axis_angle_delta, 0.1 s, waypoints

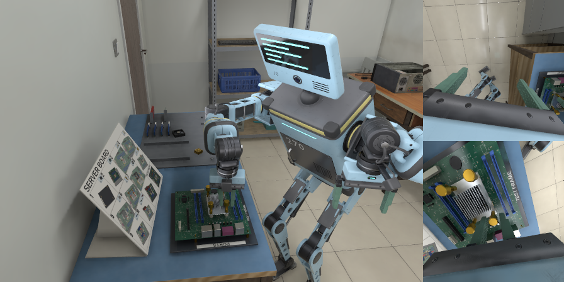R 561 44 96, -1 0 -100, -76 65 1, 27. L 380 379 225, -1 0 -100, 71 -71 -1, 110. Base. Camera 1043 647 751, -50 -72 -48, -82 58 -1

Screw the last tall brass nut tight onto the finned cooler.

right position: 0.1 0.0 0.0; rotation: -0.09 -0.03 -1.00 0.4; gripper: 0.0
left position: 0.0 0.0 0.0
base: 0.0 0.0 0.0
